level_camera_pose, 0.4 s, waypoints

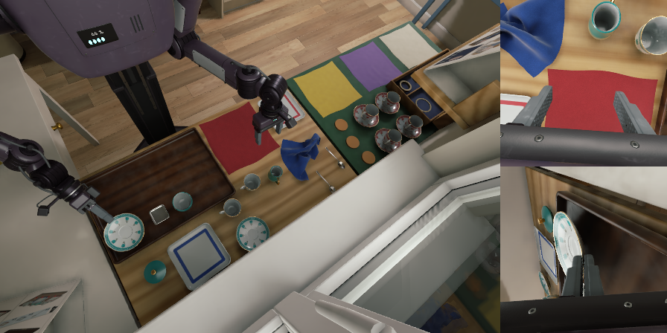R -364 828 112, 62 60 -50, -46 80 38, 2. L 153 747 402, 11 98 -18, -84 0 -55, 77. Base. Camera 886, 11 93 35, 99 -12 0
R409707278562560450454580538002 L538687351511598482416500445077 B500500500

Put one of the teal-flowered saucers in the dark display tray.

R409709278562560450453580538000
